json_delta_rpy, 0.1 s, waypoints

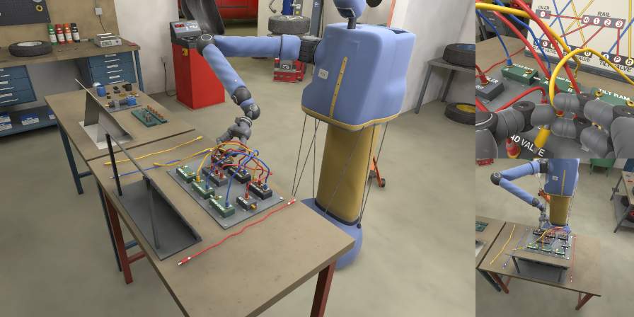R 803 -12 119, 83 34 -44, 37 -93 -1, 0, tips 0 -10 158, 15 7 160, -15 6 158. Base. Camera 1511 998 830, -52 -68 -51, -80 60 1

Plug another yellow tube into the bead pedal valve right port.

{"arm": {"position": {"x": -0.3, "y": -1.9, "z": -10.5}, "rotation": {"roll": 0.3, "pitch": -0.7, "yaw": 0.4}, "thumb": {"thumb_x": 0.0, "thumb_y": 18.6, "thumb_z": -13.5}, "index": {"index_x": 0.0, "index_y": -17.1, "index_z": -10.6}, "middle": {"middle_x": 0.0, "middle_y": -12.9, "middle_z": -7.4}}, "base": {"forward": 0.3, "left": -0.3, "turn_left": 0.0}}
